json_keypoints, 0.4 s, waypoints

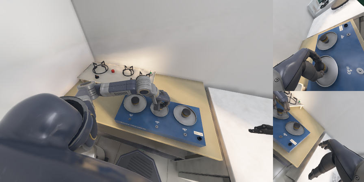R 367 -350 225, 0 0 -100, 94 34 0, 96, tips 15 -12 123, 21 106 124, 4 106 125, -13 107 122, -28 104 102. L 436 40 108, 3 -2 -100, -67 74 -4, 31, tips 14 -23 124, 24 -68 125, 6 -69 125, -10 -43 56, -22 -42 51. Base. Head 28 50. Camera 100 35 611, 57 30 -77, 47 -88 0
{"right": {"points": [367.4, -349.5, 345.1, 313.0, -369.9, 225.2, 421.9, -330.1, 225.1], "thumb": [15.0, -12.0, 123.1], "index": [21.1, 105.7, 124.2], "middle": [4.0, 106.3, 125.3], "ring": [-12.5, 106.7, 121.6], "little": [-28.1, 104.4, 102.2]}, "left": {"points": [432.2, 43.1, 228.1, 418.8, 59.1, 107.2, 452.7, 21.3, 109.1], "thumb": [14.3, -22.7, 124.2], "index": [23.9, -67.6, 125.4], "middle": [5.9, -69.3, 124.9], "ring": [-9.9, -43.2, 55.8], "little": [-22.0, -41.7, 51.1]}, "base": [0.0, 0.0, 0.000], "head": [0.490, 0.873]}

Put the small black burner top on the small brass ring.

{"right": {"points": [368.1, -349.7, 344.7, 313.6, -370.2, 224.9, 422.5, -330.4, 224.6]}, "left": {"points": [432.1, 43.5, 227.4, 417.8, 60.2, 106.6, 452.8, 21.3, 108.4], "thumb": [14.6, -20.7, 124.2], "index": [23.8, -69.1, 125.4], "middle": [5.9, -70.8, 124.8], "ring": [-10.1, -42.6, 55.9], "little": [-21.4, -41.4, 51.1]}, "head": [0.487, 0.873]}
